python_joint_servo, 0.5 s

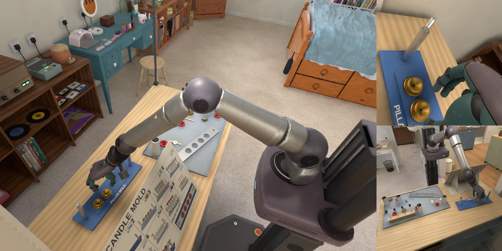R joints -11 69 1 68 -120 -18 98, 697 199 77, 0 0 -100, 77 63 1, 42, tips 15 18 125, 24 75 126, 6 75 125, -10 40 66, -21 39 60. Torso joints 859. Base. Camera 279 539 891, 20 -69 -70, -93 -35 8
arm.servo_j([-0.191, 1.204, 0.018, 1.181, -2.094, -0.320, 1.706])
arm.gripper.move(0.042)
arm.move_thumb(0.015, 0.018, 0.125)
arm.move_index(0.024, 0.075, 0.126)
arm.move_middle(0.006, 0.075, 0.125)
arm.move_ring(-0.010, 0.040, 0.066)
arm.move_little(-0.021, 0.039, 0.060)
torso.move(0.859)
base.move(0.000, 0.000, 0.000)

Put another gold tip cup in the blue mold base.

arm.servo_j([-0.056, 0.938, 0.020, 1.438, -2.109, -0.405, 1.621])
arm.move_index(0.024, 0.075, 0.125)
